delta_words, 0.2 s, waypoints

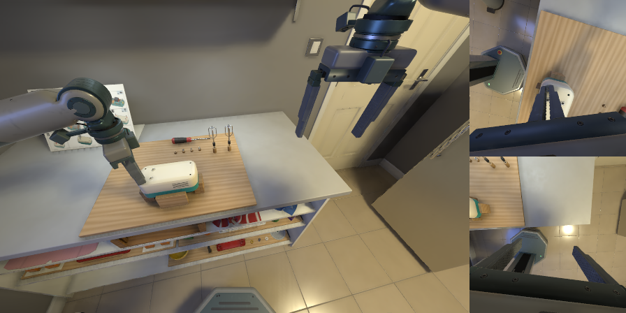R 225 213 314, 0 100 0, 100 0 0, 128. L -301 394 312, 0 100 0, -56 0 83, 8. Base. Camera 1406, 0 69 73, 100 0 0

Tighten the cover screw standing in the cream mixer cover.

R right 0 L right 0 close 8 B500500500
